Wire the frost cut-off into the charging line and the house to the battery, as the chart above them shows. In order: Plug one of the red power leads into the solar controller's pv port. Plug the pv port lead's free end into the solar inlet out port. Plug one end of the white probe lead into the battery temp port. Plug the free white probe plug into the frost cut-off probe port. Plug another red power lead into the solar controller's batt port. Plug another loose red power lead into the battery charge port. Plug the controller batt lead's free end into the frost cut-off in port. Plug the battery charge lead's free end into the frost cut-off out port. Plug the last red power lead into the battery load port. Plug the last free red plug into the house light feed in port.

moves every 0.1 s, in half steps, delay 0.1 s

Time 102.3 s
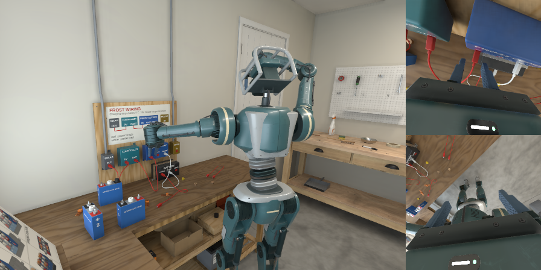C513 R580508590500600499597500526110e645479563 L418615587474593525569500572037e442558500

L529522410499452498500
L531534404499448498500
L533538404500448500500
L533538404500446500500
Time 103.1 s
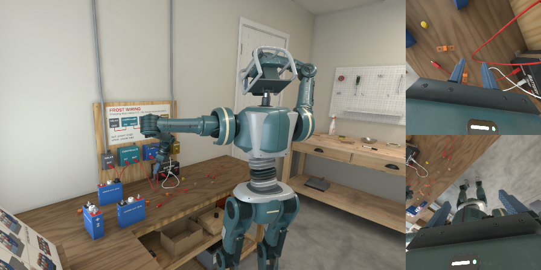C513 R580508590500600499597500526110e645479563 L433628545464593499498500600037e444545480

L533544408498446501500
L531548413498446501500
L529550421500448500500
L525554432500450500500
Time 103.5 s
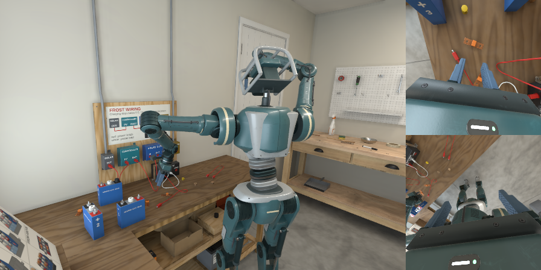C513 R580508590500600499597500526110e645479563 L440638525467593485458500591037e445541477

L523556445500456500500
L516548462500466500500
L510532477500478500500
L505516488500490500500
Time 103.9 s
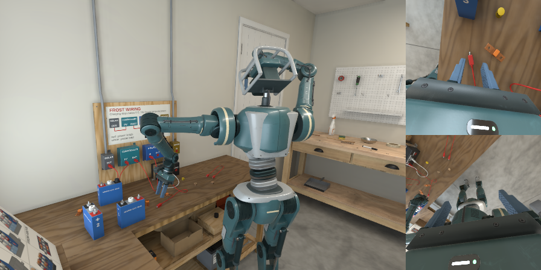C513 R580508590500600499597500526110e645479563 L444648515472593477435500576037e444544478

hold
hold
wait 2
L498518501
L496536502
